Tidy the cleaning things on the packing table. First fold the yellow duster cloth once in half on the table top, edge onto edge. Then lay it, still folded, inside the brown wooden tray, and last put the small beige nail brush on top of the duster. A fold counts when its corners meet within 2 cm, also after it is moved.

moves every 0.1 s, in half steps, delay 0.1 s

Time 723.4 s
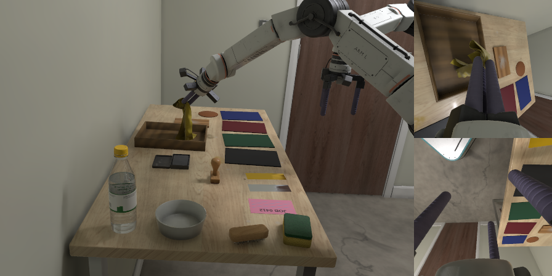C521 R612586544500600500429500430116e694505596 L483597591448567553502439579008e576508494

L445552486497498503500
L447552487498498505500
L447552487
L450550488499498503500
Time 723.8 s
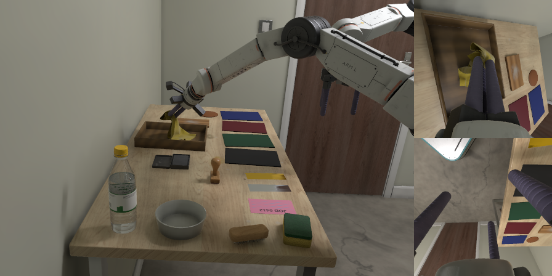C521 R612586544500600500429500430116e694505596 L470610589446567551502441581008e568522495

L452546487497496503500
L457544490
L462538492499498503500
L468532490499498503500
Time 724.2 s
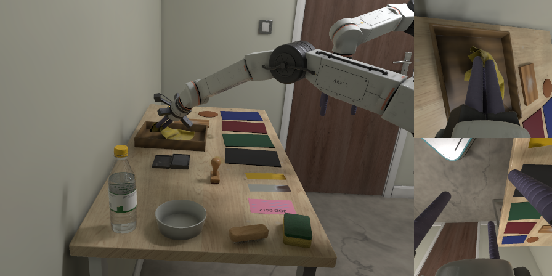C521 R612586544500600500429500430116e694505596 L459621587444567548501443582008e562539495

L475526493
L482518494499500503500
L493508494
hold
